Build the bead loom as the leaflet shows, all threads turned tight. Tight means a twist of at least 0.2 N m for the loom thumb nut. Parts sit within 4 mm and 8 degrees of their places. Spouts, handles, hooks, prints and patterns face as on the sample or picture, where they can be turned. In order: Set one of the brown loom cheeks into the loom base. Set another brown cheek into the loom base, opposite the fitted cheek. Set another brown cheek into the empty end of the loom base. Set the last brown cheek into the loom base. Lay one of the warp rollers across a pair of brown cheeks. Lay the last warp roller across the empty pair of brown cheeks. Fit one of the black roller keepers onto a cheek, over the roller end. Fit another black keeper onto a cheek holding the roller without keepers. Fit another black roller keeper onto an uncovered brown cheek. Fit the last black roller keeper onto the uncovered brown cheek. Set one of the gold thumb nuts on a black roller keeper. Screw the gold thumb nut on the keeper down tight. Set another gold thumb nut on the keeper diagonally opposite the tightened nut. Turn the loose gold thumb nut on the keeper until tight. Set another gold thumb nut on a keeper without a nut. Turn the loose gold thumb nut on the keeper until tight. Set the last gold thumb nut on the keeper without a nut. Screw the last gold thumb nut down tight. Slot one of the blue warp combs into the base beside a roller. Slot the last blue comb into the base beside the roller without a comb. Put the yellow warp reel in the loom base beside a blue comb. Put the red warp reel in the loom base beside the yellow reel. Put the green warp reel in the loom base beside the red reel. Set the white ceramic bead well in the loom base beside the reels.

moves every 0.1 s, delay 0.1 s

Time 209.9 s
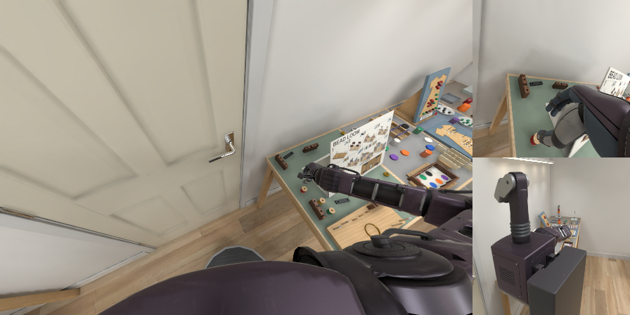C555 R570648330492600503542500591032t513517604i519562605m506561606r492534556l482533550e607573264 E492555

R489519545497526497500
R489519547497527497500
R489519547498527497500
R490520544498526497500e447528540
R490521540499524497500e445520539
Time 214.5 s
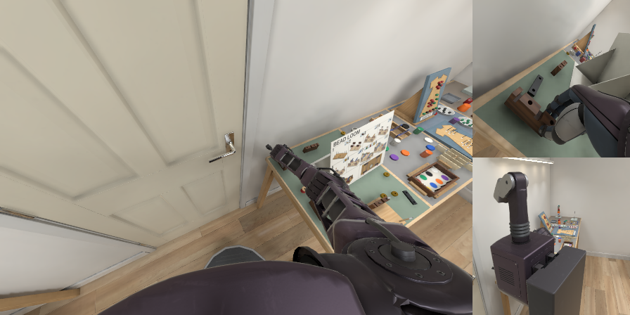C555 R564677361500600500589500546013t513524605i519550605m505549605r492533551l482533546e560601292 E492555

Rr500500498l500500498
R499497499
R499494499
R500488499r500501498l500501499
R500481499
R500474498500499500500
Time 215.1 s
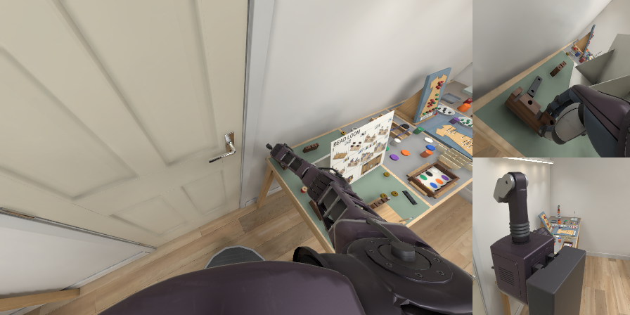C555 R564674361500600500589500546013t513524605i519550605m505549605r492534548l482534544e564600291 E492555

R501470496500498500500
R503471490500495500500e531489491
R507475481500491500500t501519494i499492497r500501499l500501499
R513480470500485500500
R517484460500479501500
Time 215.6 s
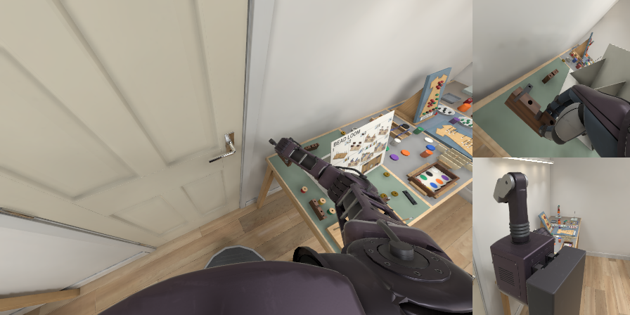C555 R566661356501600500584499554013t513524605i519550605m505549605r492535547l482535543e581595284 E492555

R519487453500475501500
R520489450500474500500m499490495r499501500
R520489450500474500500
R520489450499474500500
R519490452499475500500
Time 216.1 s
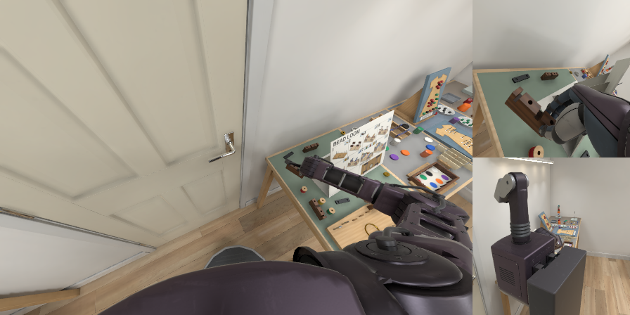C555 R576655333501600501555499584013t513524605i519550605m504549605r491536547l482535543e604578264 E492555

R517491457499477500500
R514493466500481501500
R509495476500487501500
R505497487499493500500
R501498495499497500500
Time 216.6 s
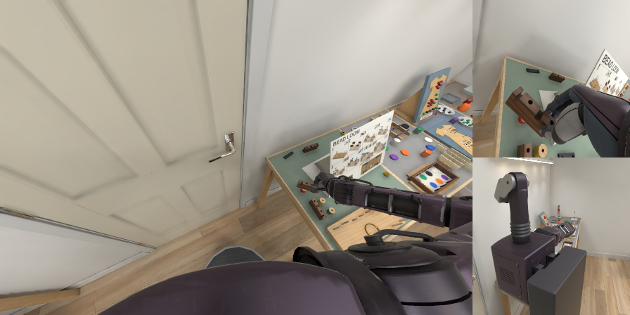C555 R583651316500600501525499597013t513524605i519550605m504549605r491536547l482535543e612561257 E492555

hold
Rt500518493
hold
hold
hold
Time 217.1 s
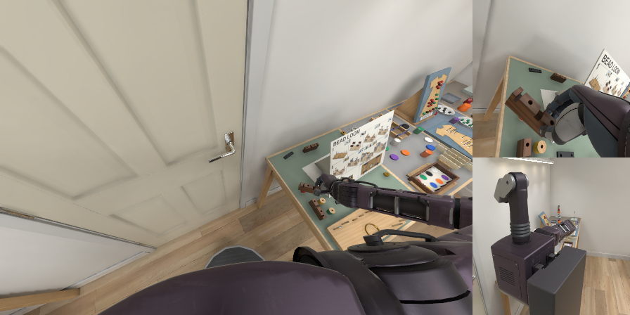C555 R583651315500600500524500597013t512524604i519550605m504549605r491536547l482535543e612561256 E492555

R499500500
hold
R499500500
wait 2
B499498499
B495491496
B490481493
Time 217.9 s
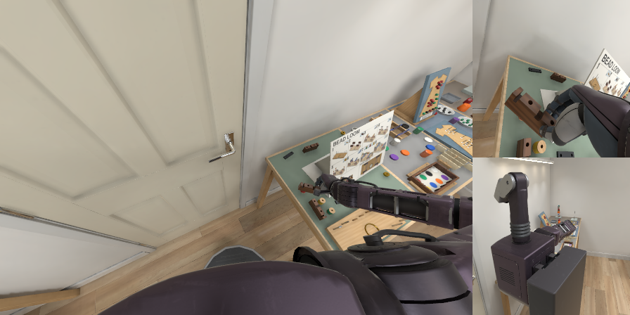C555 R584651315500600500524500597013t512524604i519550605m504549605r491536547l482535543e613561255 E492555

R502500499 B485471489
B481463485
B477457482
Rt500518495m500490495 B474452480
B473448479
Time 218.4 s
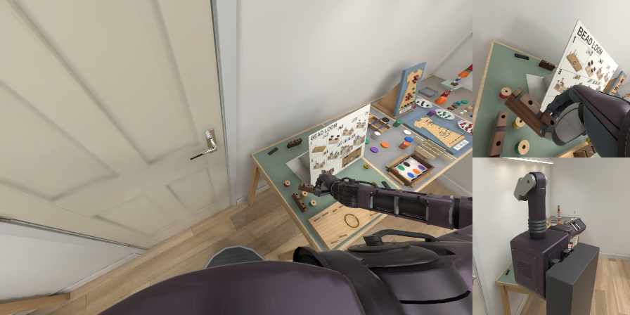C555 R584651315500600500524500597013t512524604i519550605m504549605r491536547l482535543e615561254 E492555

B472447479
B472447479
B473450479
B476454481
B479460484
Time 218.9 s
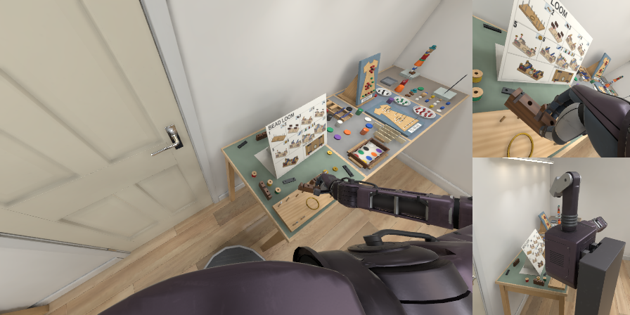C555 R583651315500600500524500597013t512524605i519550605m505549605r491536547l482535543e614561255 E492555

B483468487
B488476490
B493486494
hold
hold
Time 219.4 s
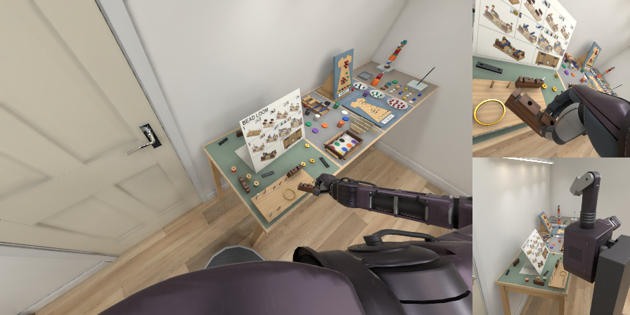C555 R582651316500600500524500597013t512524605i519550605m505549605r491536547l482535543e610561257 E492555

hold
hold
hold
Rt501519494i500493498
hold
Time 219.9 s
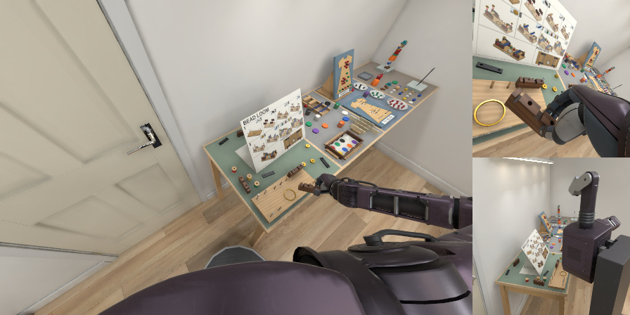C555 R584651315500600500524500597013t512524605i519550605m505549605r491536547l482535543e612561256 E492555

hold
hold
hold
hold
R502500505500498500500
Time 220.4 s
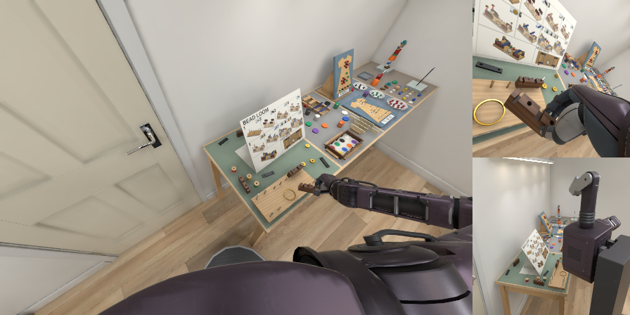C555 R584651315500600500524500597013t512524605i521550605m505549605r491536547l482535543e612561256 E492555

R504500511500494500500
R508499519500489500500
R510499524500484500500
R511499525500479500500
R510500523500476500500
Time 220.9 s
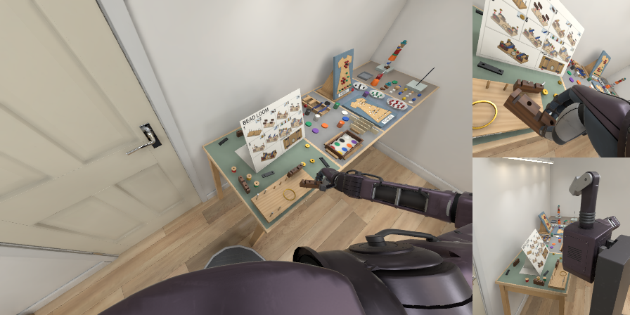C555 R588651324500600499503501600013t512524605i521550605m505549605r491536547l482535543e611562258 E492555

R507499518500479500500
R504498512501483500500
R503499507500485500500
R503500506500486500500
R503499506500487500500
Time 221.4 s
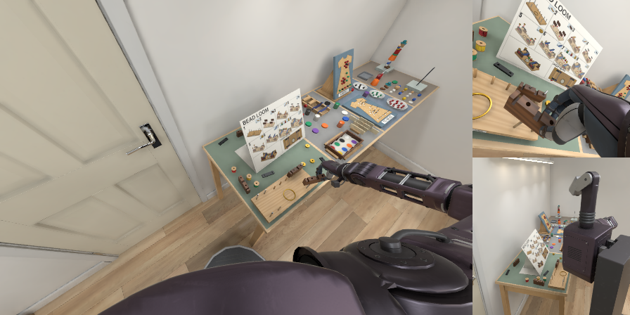C555 R591651331499600499473501596013t512524605i521550606m505549605r491536547l482535543e610562261 E492555

R502500506500487500500
R501500506500487500500t502519494m500489495
R500500506500487501500
R500501507500486501500
R501504507501485500500
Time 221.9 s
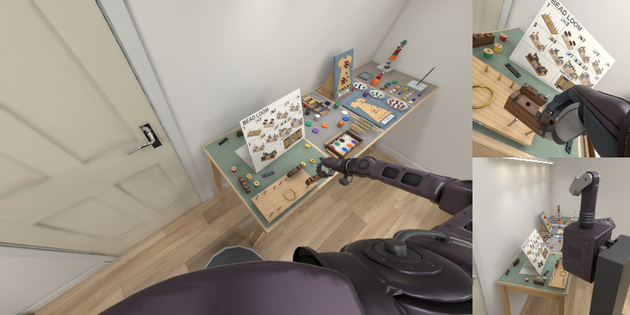C555 R593652334499600499452500588013t512524605i521550606m506549605r491536547l482535543e609566264 E492555

R501505505501488500500
R500505503500493500500
R499503501500497500500
hold
Rt503519493i498493497
